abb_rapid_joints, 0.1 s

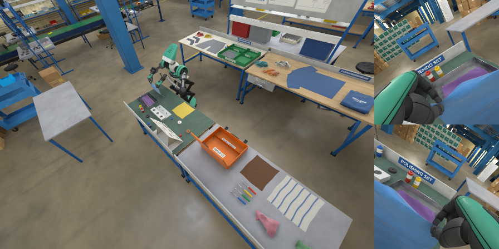R joints 56 43 -34 137 38 -95 57, 475 -100 207, 23 18 -96, 97 7 24, 0, tips 15 45 122, 16 60 124, 7 45 63, -10 43 56, -22 42 51. L joints 56 40 -32 135 38 -96 55, 484 98 217, 23 -19 -95, -97 7 -25, 0, tips 15 -39 124, 16 -55 124, 6 -45 62, -10 -43 56, -22 -42 51. Torso joints 198. Base. Camera 1298 1946 1656, -35 -53 -78, -74 66 -12
T_ROB_R: MoveAbsJ [56.1,42.8,-33.7,137.3,38.4,-94.6,57.0], vmax, fine, tool0;
T_ROB_R: g_MoveTo 0.0;
T_ROB_R: Set_thumb [15.3,44.9,122.4];
T_ROB_R: Set_index [16.0,60.1,123.9];
T_ROB_R: Set_middle [6.6,45.0,62.6];
T_ROB_R: Set_ring [-10.4,43.2,55.6];
T_ROB_R: Set_little [-21.8,41.6,50.6];
T_ROB_L: MoveAbsJ [56.5,39.6,-32.0,135.4,37.6,-96.2,54.9], vmax, fine, tool0;
T_ROB_L: g_MoveTo 0.0;
T_ROB_L: Set_thumb [15.3,-39.5,123.7];
T_ROB_L: Set_index [16.4,-54.5,124.4];
T_ROB_L: Set_middle [6.4,-44.7,62.0];
T_ROB_L: Set_ring [-10.4,-43.0,55.5];
T_ROB_L: Set_little [-22.1,-41.9,50.7];
Set_torso [197.9];
Set_base [0.0,0.0,0.0];

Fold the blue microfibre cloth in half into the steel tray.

T_ROB_R: MoveAbsJ [59.2,41.5,-32.7,135.7,38.7,-94.9,55.8], vmax, fine, tool0;
T_ROB_R: Set_thumb [16.2,48.4,121.1];
T_ROB_R: Set_index [16.9,57.7,123.5];
T_ROB_R: Set_middle [6.6,44.3,62.9];
T_ROB_R: Set_ring [-10.6,43.6,55.3];
T_ROB_R: Set_little [-21.1,40.8,51.2];
T_ROB_L: MoveAbsJ [60.0,38.3,-31.6,133.8,37.7,-96.8,53.8], vmax, fine, tool0;
T_ROB_L: Set_thumb [15.6,-46.3,121.4];
T_ROB_L: Set_index [17.6,-47.7,121.7];
T_ROB_L: Set_middle [6.3,-44.8,62.5];
T_ROB_L: Set_ring [-10.5,-43.2,55.1];
T_ROB_L: Set_little [-21.6,-41.6,51.2];
Set_base [0.0,-0.1,0.0];
